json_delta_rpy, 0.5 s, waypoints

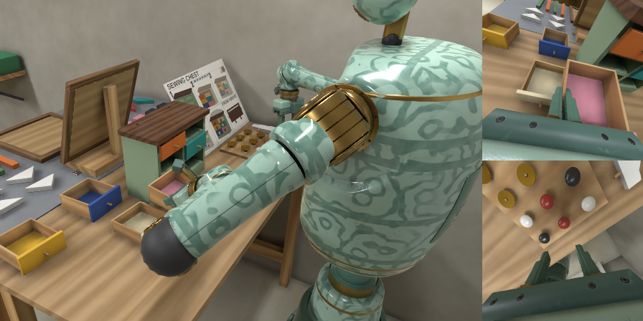R 429 -367 118, -12 7 -99, -31 -95 -3, 50. L 455 206 111, 82 -1 -58, 5 -100 9, 5. Base. Camera -166 798 716, 49 -72 -49, -81 -59 5

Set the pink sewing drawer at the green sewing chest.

{"right": {"position": {"x": -0.1, "y": -0.2, "z": 0.0}}, "left": {"position": {"x": 28.9, "y": -185.4, "z": -24.5}, "rotation": {"roll": 3.7, "pitch": 3.2, "yaw": 4.8}, "grip": 0.00}, "base": {"forward": 0.0, "left": 0.1, "turn_left": 0.0}}
